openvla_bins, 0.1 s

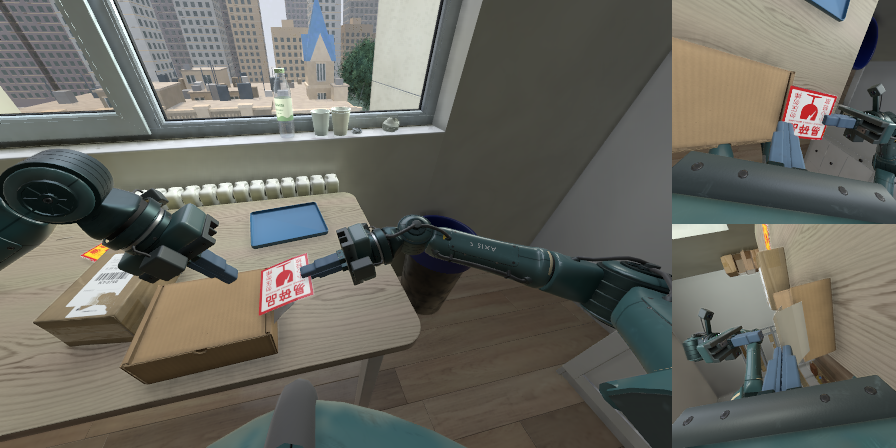R -52 90 412, -94 33 -5, 23 74 63, 0. L -176 82 365, 46 58 68, 85 -51 -15, 0. Base. Head -8 38. Camera 448, 0 -79 -61

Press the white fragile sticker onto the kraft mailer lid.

119 129 127 128 128 128 0 119 130 127 128 128 128 1 128 128 128 128 128
